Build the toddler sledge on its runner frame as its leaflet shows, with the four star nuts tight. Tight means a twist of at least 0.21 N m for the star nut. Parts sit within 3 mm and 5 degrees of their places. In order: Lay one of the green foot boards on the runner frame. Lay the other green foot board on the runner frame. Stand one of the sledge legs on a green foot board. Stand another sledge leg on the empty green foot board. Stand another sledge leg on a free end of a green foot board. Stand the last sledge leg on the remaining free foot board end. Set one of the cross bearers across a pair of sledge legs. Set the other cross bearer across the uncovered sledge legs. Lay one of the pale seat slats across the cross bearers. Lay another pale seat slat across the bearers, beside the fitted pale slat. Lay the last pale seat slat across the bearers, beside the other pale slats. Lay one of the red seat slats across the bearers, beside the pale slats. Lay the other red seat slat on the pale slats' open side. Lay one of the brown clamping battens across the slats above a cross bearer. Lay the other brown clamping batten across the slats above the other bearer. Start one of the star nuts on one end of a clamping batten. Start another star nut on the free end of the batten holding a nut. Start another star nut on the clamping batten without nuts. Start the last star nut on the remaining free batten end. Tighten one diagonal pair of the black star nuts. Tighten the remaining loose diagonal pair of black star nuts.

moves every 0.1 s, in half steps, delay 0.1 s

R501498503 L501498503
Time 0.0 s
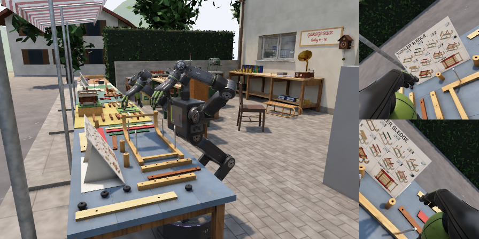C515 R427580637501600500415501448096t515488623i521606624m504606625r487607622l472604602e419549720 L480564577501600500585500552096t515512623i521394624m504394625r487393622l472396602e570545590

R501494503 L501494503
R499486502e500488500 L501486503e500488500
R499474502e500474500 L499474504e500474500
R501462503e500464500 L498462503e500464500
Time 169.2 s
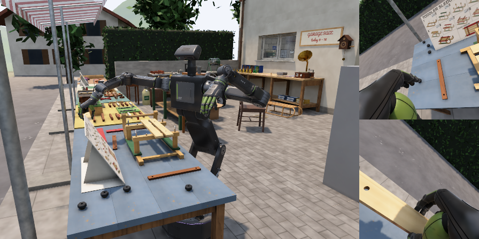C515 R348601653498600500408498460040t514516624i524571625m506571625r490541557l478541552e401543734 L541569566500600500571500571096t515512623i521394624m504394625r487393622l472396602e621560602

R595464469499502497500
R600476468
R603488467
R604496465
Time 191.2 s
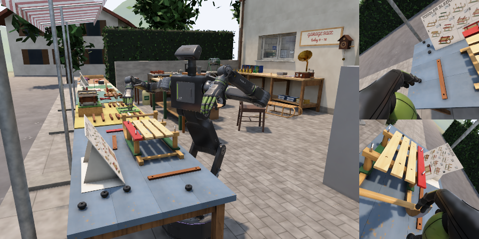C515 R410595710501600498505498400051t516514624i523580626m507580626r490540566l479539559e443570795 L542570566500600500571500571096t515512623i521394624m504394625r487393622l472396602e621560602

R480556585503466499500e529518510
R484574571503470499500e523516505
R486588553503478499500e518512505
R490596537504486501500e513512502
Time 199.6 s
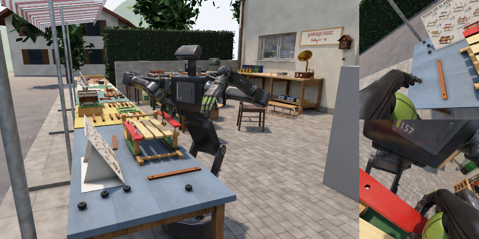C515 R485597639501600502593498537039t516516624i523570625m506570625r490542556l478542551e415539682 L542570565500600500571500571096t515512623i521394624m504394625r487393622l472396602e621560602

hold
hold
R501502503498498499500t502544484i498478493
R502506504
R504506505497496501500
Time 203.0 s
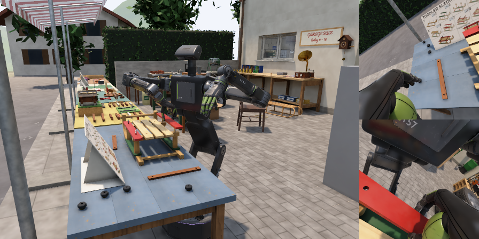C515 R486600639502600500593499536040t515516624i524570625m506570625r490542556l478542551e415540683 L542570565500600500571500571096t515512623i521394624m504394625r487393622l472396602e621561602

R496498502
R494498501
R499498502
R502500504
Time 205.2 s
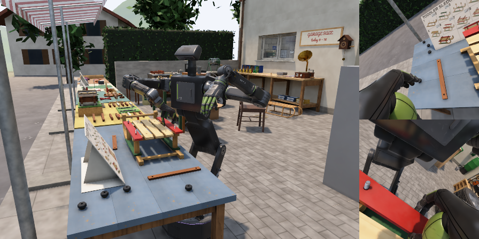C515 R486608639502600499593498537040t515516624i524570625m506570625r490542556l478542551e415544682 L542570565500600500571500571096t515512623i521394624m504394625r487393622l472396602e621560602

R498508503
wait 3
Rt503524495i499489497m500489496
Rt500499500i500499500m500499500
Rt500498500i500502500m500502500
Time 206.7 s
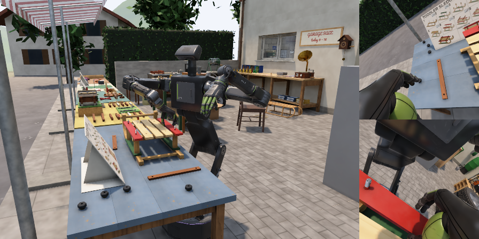C515 R486609639502600499593498537051t515514624i524580625m506580626r490540562l478540557e415545682 L542570565500600500571500571096t515512623i521394624m504394625r487393622l472396602e621560602

R497432505500504500500t500498500r500500502e501458510
R493430507500508500500t500502500r500500502
R485448509500516500500r500500502l501500501
R473470509500526500500
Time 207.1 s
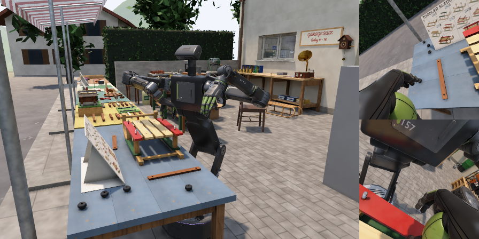C515 R484596639502600499595499532053t516512624i524580625m506580626r490540565l478540559e414538685 L542570565500600500571500571096t515512623i521394624m504394625r487393622l472396602e621561602

R465486510500532500500l500499501
R461496512500536500500t499501500e477488554
R460498514500536500500e477490557
R462498514500536500500e479492558
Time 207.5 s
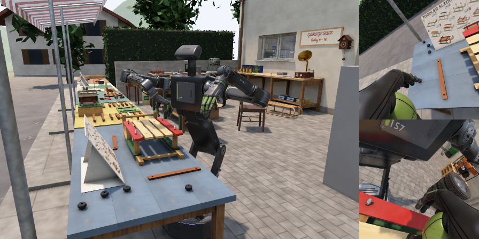C515 R476594641501600499600499508052t515513624i524580625m506580626r490540566l478539560e409535695 L541570565500600500571500571096t515512623i521394624m504394625r487393622l472396602e621560602

R462498514498538499500e483496556
R461498512500538500500e484494557
R461498512500536500500e487492556
R461498512500536500500e490494556
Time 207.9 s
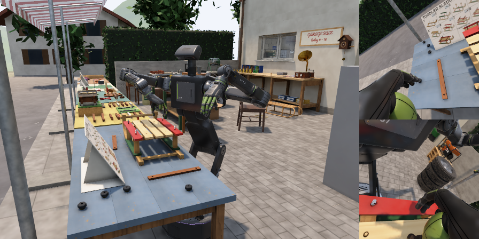C515 R468594643501600499598499480052t515514624i524580625m506580626r490540566l478539560e405534708 L542570565500600500571500571096t515512623i521394624m504394625r487393622l472396602e621561602

R461498512500536500500e491498554
R461498512500536500500e494494553
R461498512500538500500e496492553
R462498514498538499500e499494552
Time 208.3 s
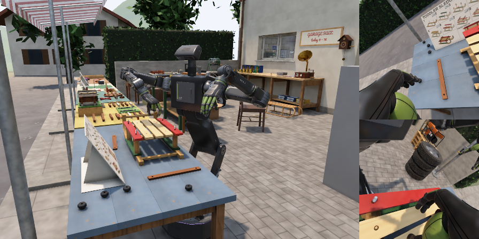C515 R460594645501600498589499454052t515514624i524580625m506580626r490540566l478539560e403533719 L542570565500600500571500571096t515512623i521394624m504394625r487393622l472396602e621561602

R462498514498536499500
R460498514500536500500
R460498514500536500500
R461498512500536500500
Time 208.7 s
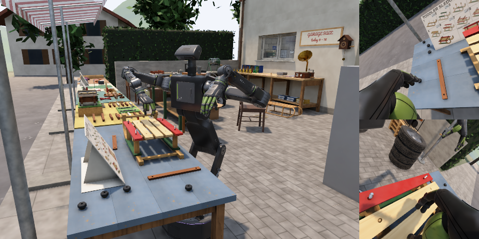C515 R451594648501600498573498432052t515514624i524580625m506580626r490540566l478539560e403532731 L542570565500600500571500571096t515512623i521394624m504394625r487393622l472396602e621561602

R461498512500538500500
R462498511500538500500e507494536
R461498512500536500500e507498536
R462498514500536500500e505510532
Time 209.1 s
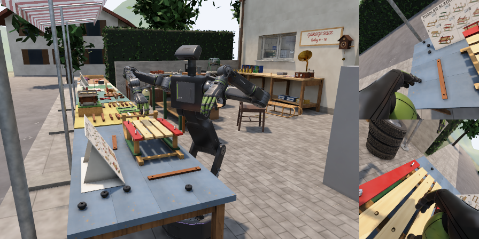C515 R443594650500600498551498414052t515514624i524580625m506580626r490540566l478539560e404532740 L541570565500600500571500571096t515512623i521394624m504394625r487393622l472396602e621561602

R462498514500536500500e504516531
R461498512500536500500
R461498512500538500500
R462498514500538500500e505518522
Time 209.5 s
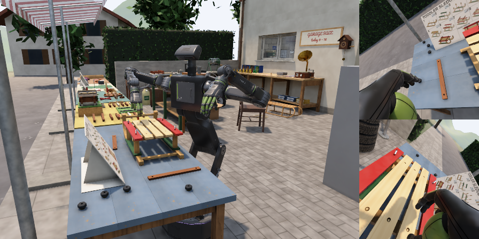C515 R434594652500600498526498403052t515514624i524580625m506580626r490540566l478539560e405535747 L541570565500600500571500571096t515512623i521394624m504394625r487393622l472396602e621561602

R463498512502536501500e501520520
R461498512502536501500
R461498512500538500500
R462498514499538502500
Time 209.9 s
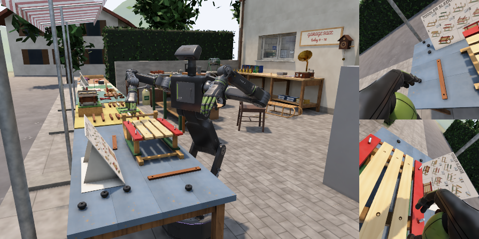C515 R426594654500600499498499400052t515514624i524580625m506580626r490540566l478539560e406538752 L541570566500600500571500571096t515512623i521394624m504394625r487393622l472396602e621561602

R463498512499536502500
R462498511500536500500
R462498511500536500500
R461498512500538500500
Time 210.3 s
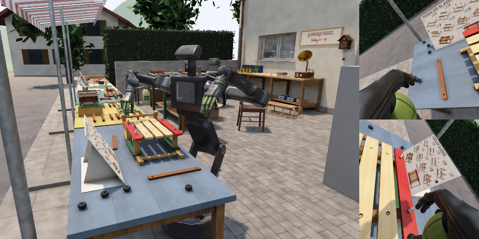C515 R417594656499600499470499404052t515514624i524580625m506580626r490540566l478539560e407540755 L541570566500600500571500571096t515512623i521394624m504394625r487393622l472396602e621561602

R462498514500538500500
R462498514500536500500e502490497
R462498511500536500500e499492497
R462498511500536500500e498496492
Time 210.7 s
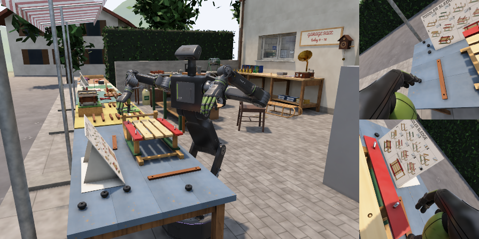C515 R409594659499600499445499416052t515514624i524580625m506580626r490540566l478539560e407540755 L541570566500600500571500571096t515512623i521394624m504394625r487393622l472396602e621561602

R463500512502536501500e497494491
R463500512502538501500
R462502511500538500500
R461508512500536500500
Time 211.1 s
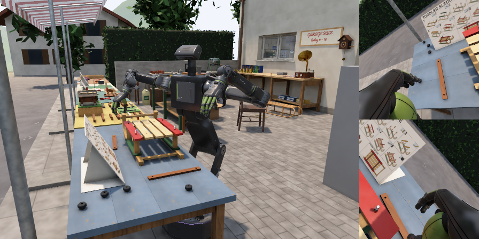C515 R400594661499600500424499435052t515514624i524580625m506580626r490540566l478539560e406538754 L541570565500600500571500571096t515512623i521394624m504394625r487393622l472396602e621561602

R462518514500536500500
R463536512500536500500e492514480
R463558512500536500500
R467578510500530500500
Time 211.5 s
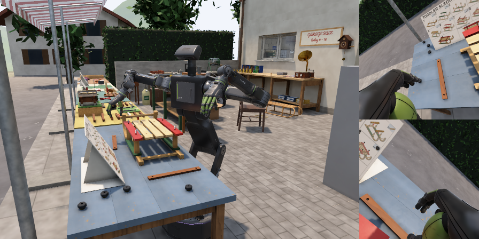C515 R392600663500600500409499458052t515514624i524580625m506580626r490540566l478539560e405539750 L541570566500600500571500571096t515512623i521394624m504394625r487393622l472396602e621561602

R476592508499522502500
R486600507499514502500
R492596504500508500500
R498580503500504500500
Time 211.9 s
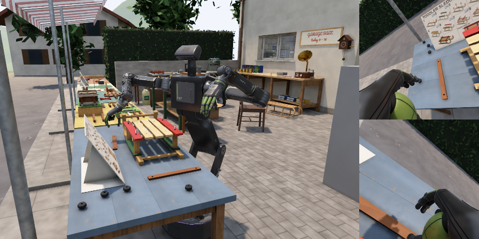C515 R387621664499600500404499472052t515514624i524580625m506580626r490540566l478539560e403545745 L541570565500600500571500571096t515512623i521394624m504394625r487393622l472396602e621560602

R501556503
R502530501
R502510501
hold
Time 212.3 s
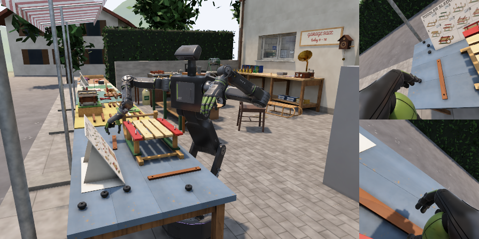C515 R387632664499600500404499473052t515514624i524580625m506580626r490540566l478539560e401550740 L541570565500600500571500571096t515512623i521394624m504394625r487393622l472396602e621561602

hold
hold
hold
R500498500
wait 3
R502510501t500505500i500495500m500494500
R502526501e497522493
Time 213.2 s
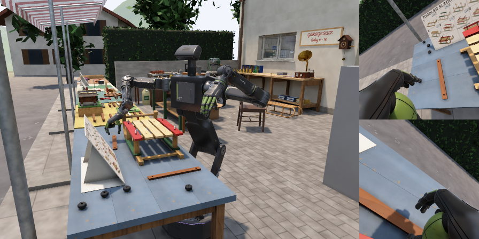C515 R387632664499600500404499473052t515514624i524580625m506580626r490540566l478539560e401550740 L541570565500600500571500571096t515512623i521394624m504394625r487393622l472396602e621561602

R502544501i500495500m500494500e497532491
R501552503502500501500t501500500i500499500m500499500e499534483
R502544501t501510498i500495499m500495498r500501499l501501499e498524484
R500528500t500503500i500498500m500499500r500501500l501500500e499512487
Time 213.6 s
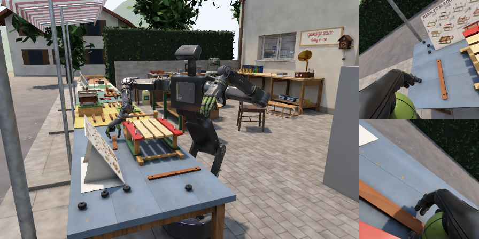C515 R387641664499600501404500473041t515518624i524575625m506574626r490540566l478539560e401556738 L541570566500600500571500571096t515512623i521394624m504394625r487393622l472396602e621561602

R502516501t500509499i500495500m500495499r500500499l500500499
Rt499497501i500501501m500501501r500500501l500500501
Rm500502500l500500501
Rt500495501i500502500l501500500
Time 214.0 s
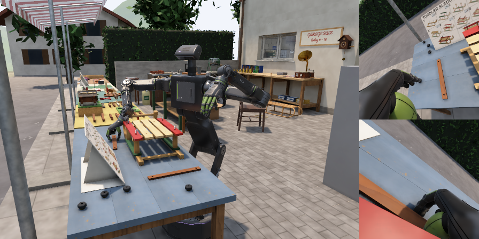C515 R388644663499600500404499473031t515524624i524571625m506570625r490540565l479539559e401557736 L542570566500600500571500571096t515512623i521394624m504394625r487393622l472396602e621561602

Rt500502501i500494500m500495500
Ri500494500m500495500
Rt501504500m500495500
Rt501505500i500494500m500495500
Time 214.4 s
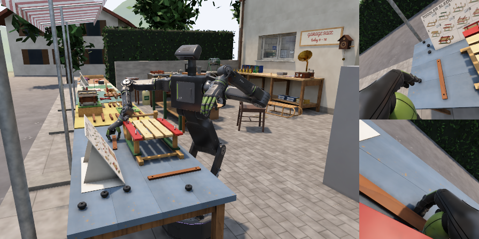C515 R388644663499600500404499473029t514524624i524568626m506568625r490540566l479539560e401557736 L542570565500600500571500571096t515512623i521394624m504394625r487393622l472396602e621561602

Rt501505500i500494500
Rt501500500i500499500m500495500
Rt501506499i499497499m500498499
Rt502515496i499493497m500495497r500500497l500500498
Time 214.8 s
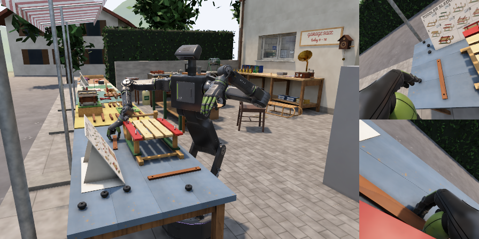C515 R388644663499600500404499473025t514524625i524565626m506564626r490540566l479539560e401557736 L542570566500600500571500571096t515512623i521394624m504394625r487393622l472396602e621561602

Rt503524493i499489496m500492496l500500497
Rt503525492i499489496m500491496r500500497
R498502503499500502500r500500497l501500497
R498488503i498489497r500500497
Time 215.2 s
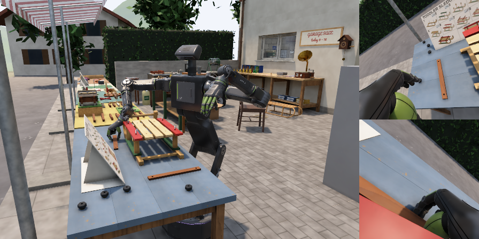C515 R388644663500600500404500473023t515526624i524564625m507564625r490540563l479539557e401557736 L542570566500600500571500571096t515512623i521394624m504394625r487393622l472396602e621561602

R498468503r500500497l501501498
R499436502r500500497l500500498
R502410504
R502394504m499490496r500501497l500500498e507460526
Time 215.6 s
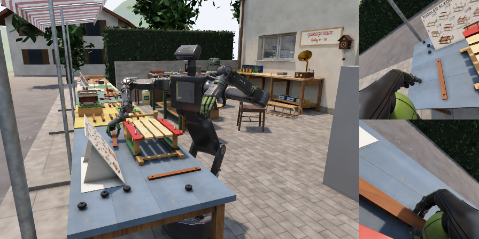C515 R387635664499600500404499473023t515527624i524564626m507564625r490540559l479539554e401555739 L541570565500600500571500571096t515512623i521394624m504394625r487393622l472396602e621561602

R503390502
R502388501
R501390503i498487496r499501499l500501499
R502394501
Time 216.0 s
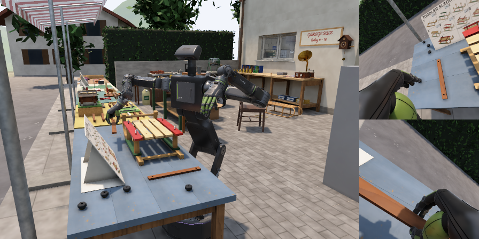C515 R387611664498600500404498473023t515527624i524564626m507564625r491541557l479540552e403547745 L541570566500600500571500571096t515512623i521394624m504394625r487393622l472396602e621561602

R502402501
R502424501i498488496r500501499l500501499e504474501
R501450503e504476501
R499476502e502490501
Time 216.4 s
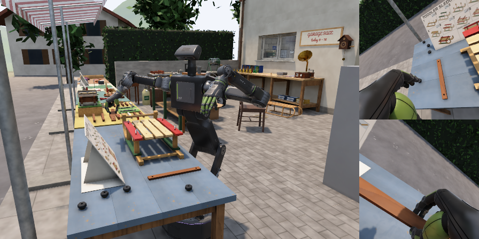C515 R388593664498600500404499473023t515527624i524564626m507564625r490542556l478541551e404542748 L541570566500600500571500571096t515512623i521394624m504394625r487393622l472396602e621561602

hold
R502498501
hold
hold
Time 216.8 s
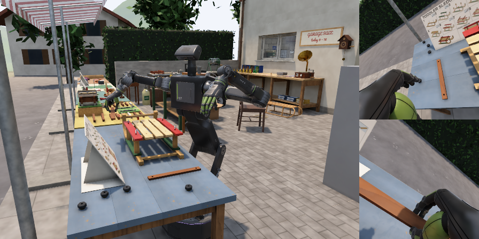C515 R387592664499600500404499473023t515527624i524564626m507564625r490542556l478541551e404541748 L541570565500600500571500571096t515512623i521394624m504394625r487393622l472396602e621561602

B501503500
B503509500
B506516500
B509523500
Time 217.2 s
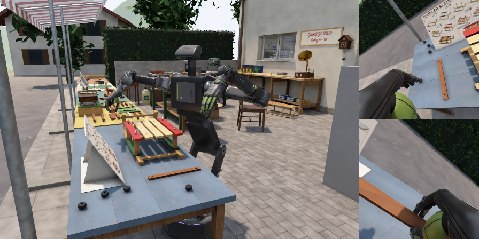C515 R388592662499600500404499473023t515527624i524564626m507564625r490542556l478541551e405541746 L542569564500600499571500571096t515512623i521394624m504394625r487393622l472396602e622561600

B512530500
B514535500
B515540500
B517546500
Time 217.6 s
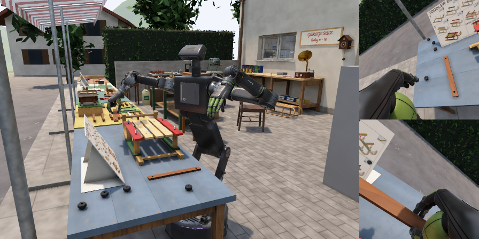C515 R396592649499600500404499473023t515527624i524564626m507564625r490542556l478541551e411541735 L550570551500600500571500571096t515512623i521394624m504394625r487393622l472396602e628561589

B519551500
B521554500
B522557500
B523560499
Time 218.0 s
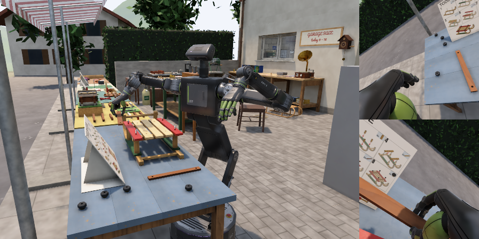C515 R408592629499600500404499473023t515527624i524564626m507564625r490542556l478541551e423541715 L562569531500600500571500571096t515512623i521394624m504394625r487393622l472396602e639561569

B524563499
B524565500
B524565500
B524565500
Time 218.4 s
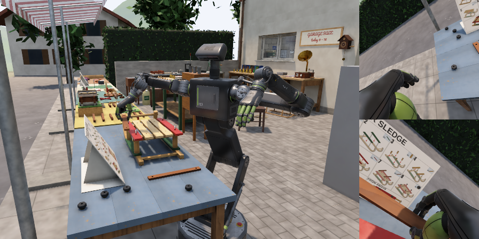C515 R422592603499600500404499473023t515527624i524564626m507564625r490542556l478541551e437541690 L576570505500600500571500571096t515512623i521394624m504394625r487393622l472396602e654561544

B525564500
B524563500
B523561500
R499498504 B522558500
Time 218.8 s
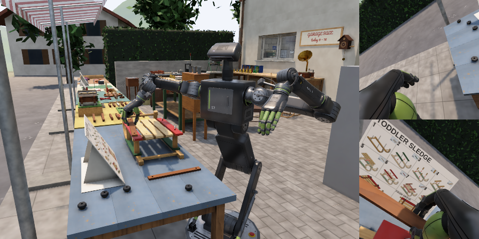C515 R437592577499600500404499473023t515527624i524564626m507564625r490542556l478541551e452541665 L591570479500600500571500571096t515512623i521394624m504394625r487393622l472396602e668561518

B521554500
B519551500
B517546500
B516541500
